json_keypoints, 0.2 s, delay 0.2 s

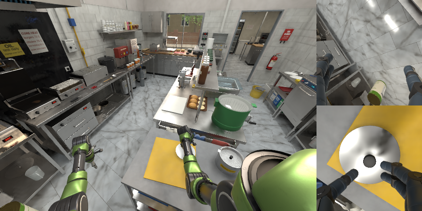R 567 -490 955, 0 0 -100, -13 99 0, 41, tips 0 -29 146, 12 29 146, -12 28 146. L 727 221 1009, 48 0 -88, -88 0 -48, 126, tips 0 75 145, 12 -74 147, -12 -74 147. Base. Camera 117 -35 1816, 74 -31 -59, -39 -92 0
{"right": {"points": [567.0, -489.8, 1075.0, 570.9, -520.0, 955.0, 563.2, -459.8, 954.9], "thumb": [0.0, -29.3, 145.6], "index": [11.5, 28.8, 146.4], "middle": [-11.5, 28.4, 146.2]}, "left": {"points": [670.0, 220.7, 1114.2, 663.1, 220.8, 973.9, 791.5, 220.8, 1043.6], "thumb": [0.0, 75.2, 145.4], "index": [11.5, -74.1, 146.5], "middle": [-11.5, -74.1, 146.5]}, "base": [0.0, 0.0, 0.000]}

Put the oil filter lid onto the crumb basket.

{"right": {"points": [567.0, -491.1, 1067.9, 570.8, -521.3, 947.9, 563.1, -460.9, 947.9], "thumb": [0.0, -29.3, 145.8], "index": [11.5, 29.0, 146.5], "middle": [-11.5, 28.6, 145.9]}, "left": {"points": [669.9, 220.8, 1114.2, 663.2, 220.8, 973.9, 791.5, 220.8, 1043.8]}, "base": [0.1, 0.0, 0.000]}
